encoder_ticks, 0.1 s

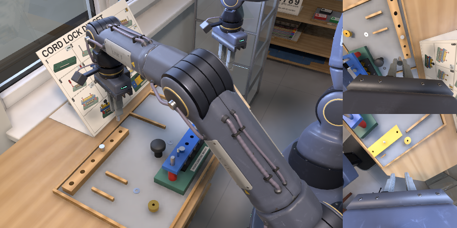R joints 7 11 2 101 -22 67 -57, 415 -306 160, 0 1 -100, 86 -51 0, 26. L joints -23 53 -3 53 -16 82 91, 592 46 159, 0 0 -100, 92 -39 0, 14. Torso joints 425. Base. Camera 147 561 740, 35 -65 -67, -88 -47 0
2127,2175,2066,3200,1802,2811,1404,26,1785,2646,2011,2649,1861,2983,3086,14,425,0,0,2048

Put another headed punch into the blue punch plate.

2127,2175,2066,3199,1802,2811,1404,26,1730,2557,2009,2812,1863,2930,3152,0,425,0,0,2048
